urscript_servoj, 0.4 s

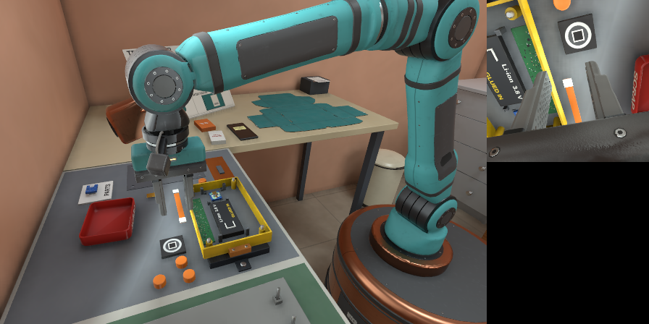R joints -43 21 80 0 78 94, 650 550 87, 0 0 -100, 78 63 0, 36. Base. Camera 414 875 395, 28 -83 -49, -94 -33 2
servoj([-0.7497, 0.3677, 1.4014, 0.0009, 1.3698, 1.6371])
rq_move(172)
set_base([0.000, 0.000, 0.0000])

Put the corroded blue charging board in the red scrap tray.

servoj([-0.6482, 0.2245, 1.6232, 0.0004, 1.2919, 1.5347])
set_base([0.000, 0.000, 0.0001])
